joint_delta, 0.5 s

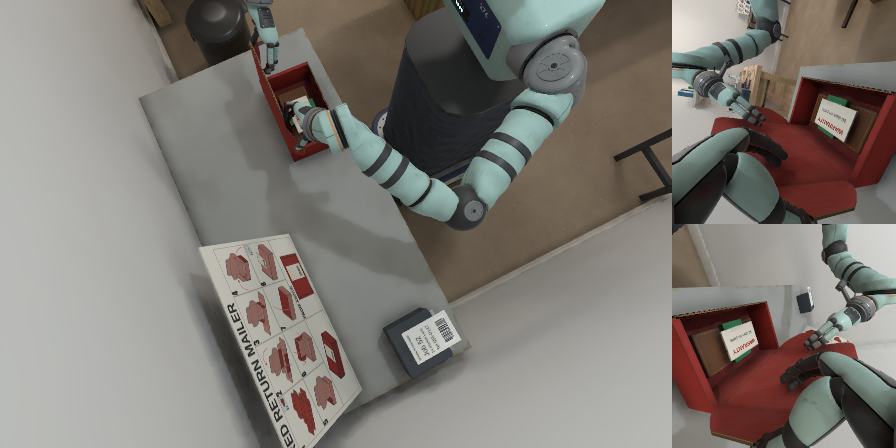R joints 57 34 -5 101 104 -114 -21, 581 -152 965, 48 2 -88, -4 100 0, 63, tips 11 1 104, 18 77 105, 4 76 105. L joints 78 47 -44 96 104 -75 -26, 588 51 966, 48 -5 -88, 10 99 0, 62, tips 11 -2 104, 17 -77 105, 4 -76 105. Torso joints 176. Base. Camera 660 413 1772, -8 -16 -98, -90 44 0

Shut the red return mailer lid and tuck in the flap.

R488487452592347514719498t504502501i500500500m499501500 L528497444585319490825500t503499500i500500500m498499500 B500500500
